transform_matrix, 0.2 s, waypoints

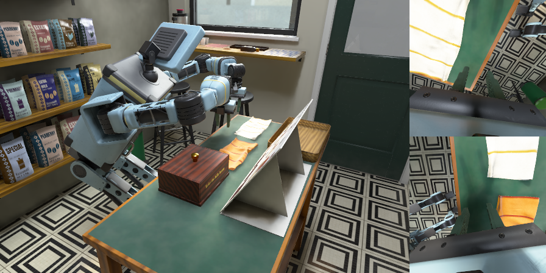R 495 33 79, 3 17 -98, 99 -15 0, 40. L 529 254 76, -1 0 -100, -99 16 1, 40. Base. Camera 609 -1182 606, -15 89 -44, 99 17 1
right matrix: 0.150 0.988 0.031 0.495 0.973 -0.153 0.174 0.033 0.177 0.004 -0.984 0.079; gripper: 0.040
left matrix: -0.163 -0.987 -0.009 0.529 -0.987 0.163 0.001 0.254 0.000 0.009 -1.000 0.076; gripper: 0.040
base: 0.000 0.000 0.000

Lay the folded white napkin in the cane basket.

right matrix: 0.150 0.988 0.031 0.495 0.973 -0.153 0.174 0.032 0.177 0.004 -0.984 0.079
left matrix: -0.163 -0.987 -0.009 0.529 -0.987 0.163 0.001 0.253 0.000 0.009 -1.000 0.075
base: 0.005 0.004 -0.006
